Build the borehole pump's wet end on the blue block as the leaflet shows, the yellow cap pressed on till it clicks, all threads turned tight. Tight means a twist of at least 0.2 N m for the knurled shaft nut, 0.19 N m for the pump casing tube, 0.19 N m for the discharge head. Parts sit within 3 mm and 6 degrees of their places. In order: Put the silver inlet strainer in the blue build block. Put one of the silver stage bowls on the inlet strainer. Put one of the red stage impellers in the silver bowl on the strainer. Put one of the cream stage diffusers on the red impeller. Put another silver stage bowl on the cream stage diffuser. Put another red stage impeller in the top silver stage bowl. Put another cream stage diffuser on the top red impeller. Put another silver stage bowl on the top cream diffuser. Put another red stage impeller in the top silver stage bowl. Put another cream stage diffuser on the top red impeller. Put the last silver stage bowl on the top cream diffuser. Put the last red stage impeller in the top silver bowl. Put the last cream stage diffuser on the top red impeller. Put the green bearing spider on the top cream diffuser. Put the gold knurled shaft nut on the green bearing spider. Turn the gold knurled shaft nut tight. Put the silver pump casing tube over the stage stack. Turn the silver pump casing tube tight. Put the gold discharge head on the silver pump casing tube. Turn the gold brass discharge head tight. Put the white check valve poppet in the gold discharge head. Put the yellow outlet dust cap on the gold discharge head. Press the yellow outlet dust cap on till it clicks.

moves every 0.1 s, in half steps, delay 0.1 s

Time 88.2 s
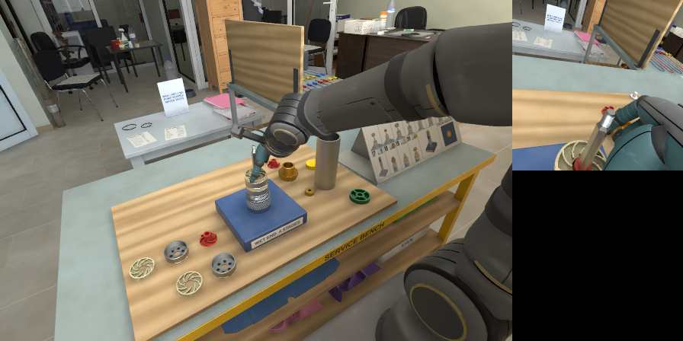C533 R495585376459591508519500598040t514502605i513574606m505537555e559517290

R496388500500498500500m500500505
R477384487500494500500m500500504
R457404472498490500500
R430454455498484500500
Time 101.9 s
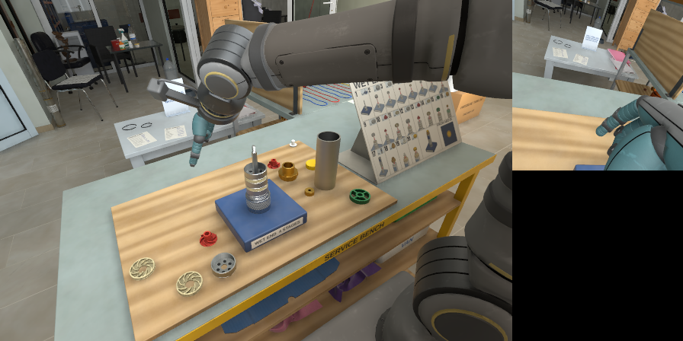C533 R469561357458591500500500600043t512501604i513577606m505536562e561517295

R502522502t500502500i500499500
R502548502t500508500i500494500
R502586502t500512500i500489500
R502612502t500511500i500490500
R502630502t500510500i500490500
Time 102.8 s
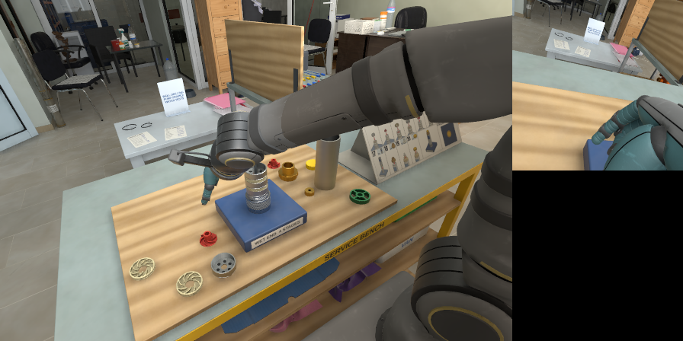C533 R469588358458591500500500600025t513513605i513564606m505536562e556517297

R502590498t500501500i500499500
R500556498t500506499i500495499m500500499
R500528500t500502500i500499500m500499500
Rt500503500i500497500
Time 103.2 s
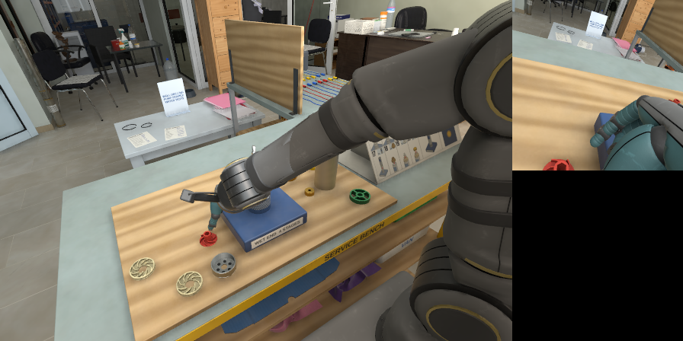C533 R469604357458591500500500600019t513516604i513560605m505537562e549517302

Rt500499500i500502500m500500501
hold
Rt500499500
hold
hold
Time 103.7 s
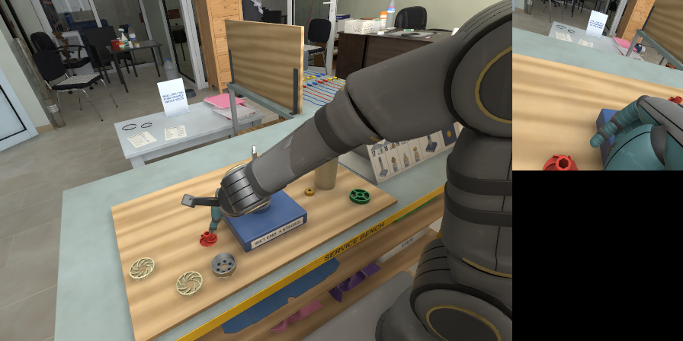C533 R469606357458591500500500600018t513518604i513560605m505536563e548518303

R502498502
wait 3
R494512504
R488526504
R480542507
R476548507
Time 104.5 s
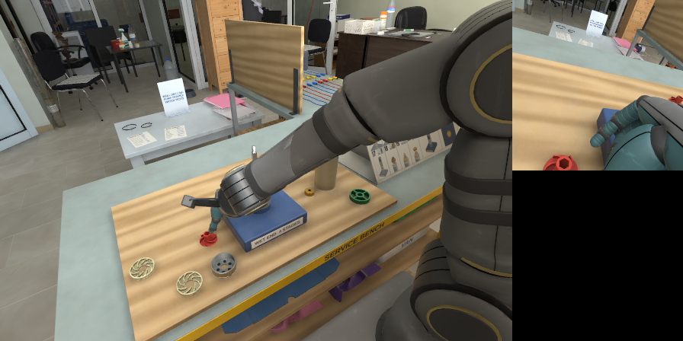C533 R469607357458591500500500600018t513518604i513560605m505537563e547518303

R476548507
R480542507
R486528505
hold
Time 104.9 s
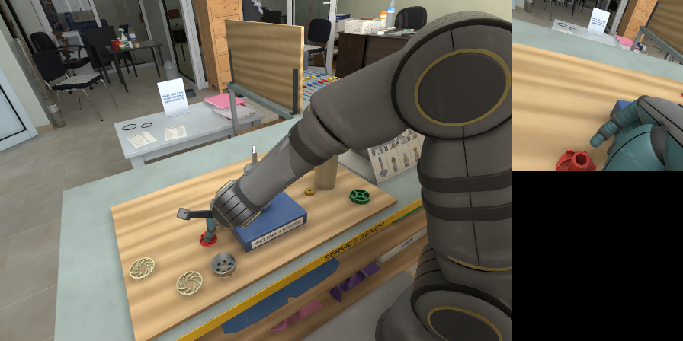C533 R465615358458591500500500600018t513518604i513560605m505537563e540520308

R498504502
hold
hold
Rt500503500i500498500
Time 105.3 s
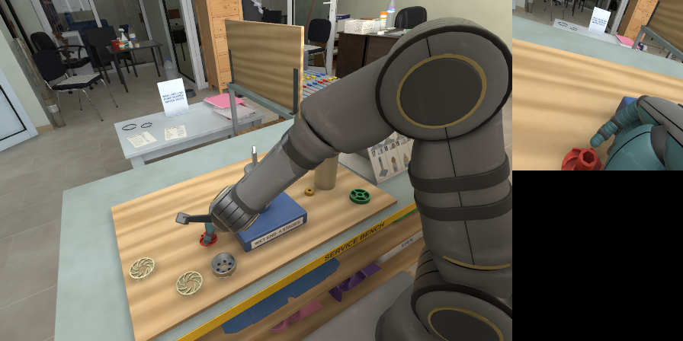C533 R464617359458591500500500600018t513518604i513560605m505537563e538521309

Rt500505500i500496500
hold
Rt500504500i500496500
Rt500504500i500496500
Rt500504500i500496500
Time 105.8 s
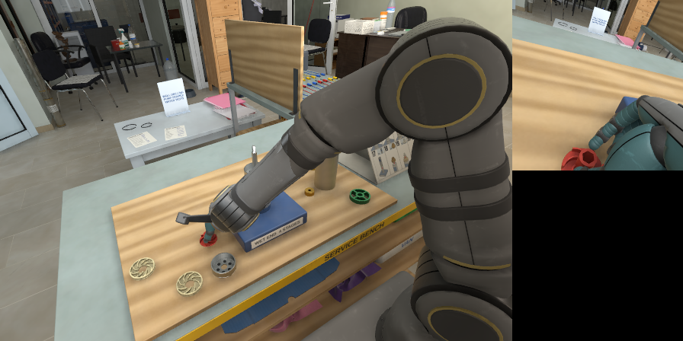C533 R464617359458591500500500600011t513523604i513556605m505536563e538521309

Ri500496500
Rt500504500i500496500
Rt500504500i500496500
Rt500504500i500495500
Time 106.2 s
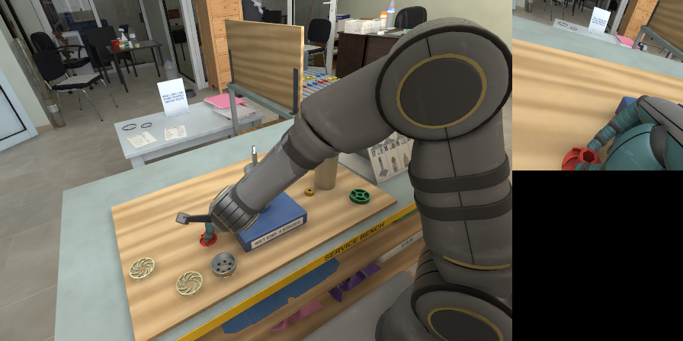C533 R464617359458591500500500600005t513527605i513552605m505537563e538521309

Rt500502499i500497499m500500499
Rt500506498i501493498m500500497
Rt501509497i502492497
Rm500500497
Rt500510497i501491497m500500497
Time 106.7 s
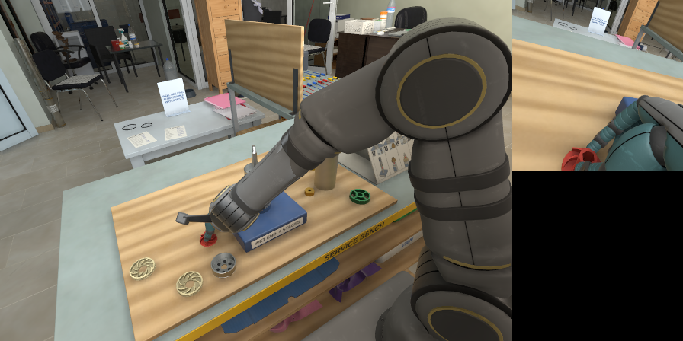C533 R464617359458591500500500600004t513527604i513551605m505537561e538521309

hold
Rt501510497m500500497
hold
hold
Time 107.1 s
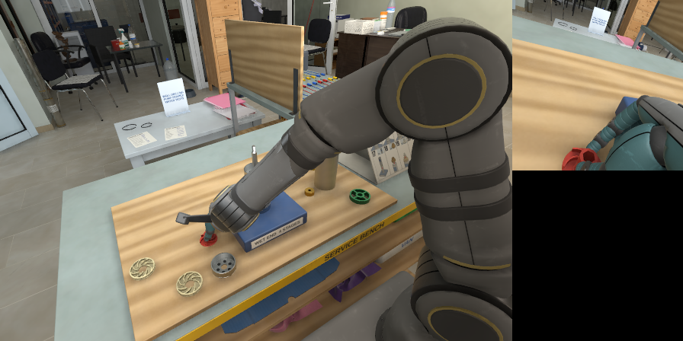C533 R464617359458591500500500600003t512528604i513550605m505537558e538521309

R502476500m500500498
R504450502
R510412508
R521386513m500500498
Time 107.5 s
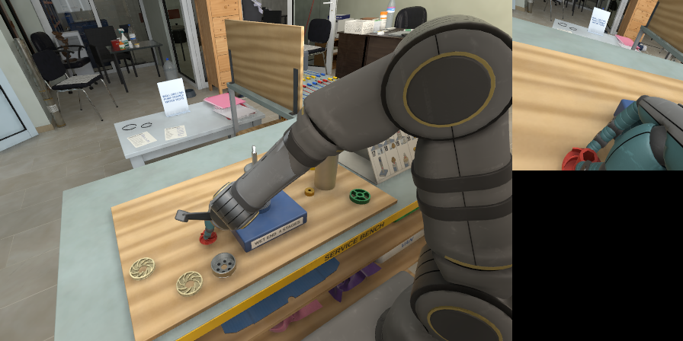C533 R464614359458591500500500600003t513528604i513550605m505537555e540520308

R531368519500502500500
R539362522
R545362526
R549364528500502500500
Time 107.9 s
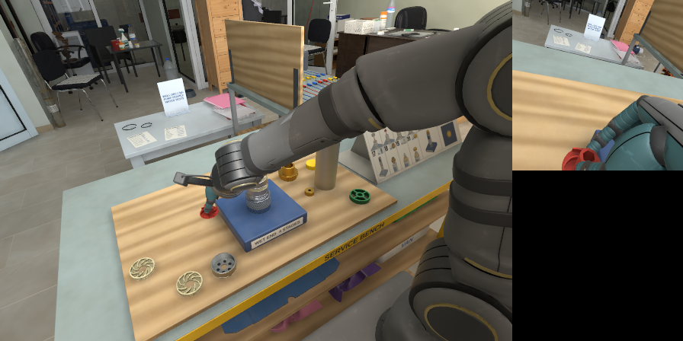C533 R468594361458591501501500600003t513528604i513550605m505537554e551517301

R559372534
R570380539
R586400549498502498500
R596422556e547506484
